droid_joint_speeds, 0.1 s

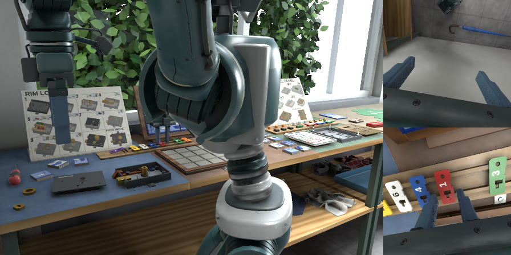R joints 71 84 -94 82 -89 67 43, 377 -562 37, 0 0 -100, -70 -71 0, 34. L joints 18 128 4 137 133 -79 78, 252 299 319, -1 -1 -100, -64 76 0, 110. Torso joints 405. Base. Camera -84 737 452, 24 -94 -25, -97 -25 2

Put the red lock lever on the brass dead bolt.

[-0.04, -0.04, -0.01, -0.06, 0.01, -0.05, -0.02, 0.69, -0.01, 0.00, 0.00, 0.00, 0.00, 0.00, 0.00, 0.00, 0.000, 0.000, 0.000, 0.00]
